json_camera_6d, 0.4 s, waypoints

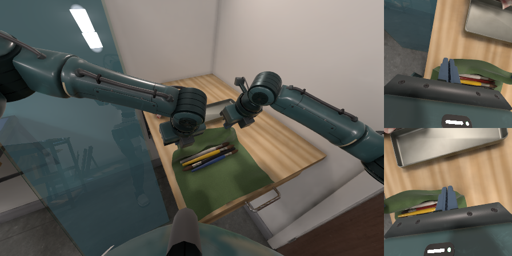R 129 -11 537, -19 38 91, 91 -27 30, 2. L -44 40 479, -19 38 90, 91 -27 31, 2. Base. Head -2 42. Camera 1250, 0 -74 -67
{"right": {"position": [0.129, -0.011, 0.537], "rotation": [-0.364, -0.884, 0.294, 0.912, -0.274, 0.304], "gripper": 0.002}, "left": {"position": [-0.044, 0.040, 0.479], "rotation": [-0.357, -0.885, 0.298, 0.914, -0.266, 0.306], "gripper": 0.002}, "base": [0.000, 0.000, 0.000], "head": [-0.035, 0.731]}

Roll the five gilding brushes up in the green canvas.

{"right": {"position": [0.137, -0.001, 0.520], "rotation": [-0.352, -0.912, 0.211, 0.909, -0.279, 0.311], "gripper": 0.004}, "left": {"position": [-0.034, 0.051, 0.461], "rotation": [-0.339, -0.917, 0.211, 0.914, -0.268, 0.305], "gripper": 0.005}, "base": [0.000, 0.000, 0.000], "head": [-0.035, 0.731]}
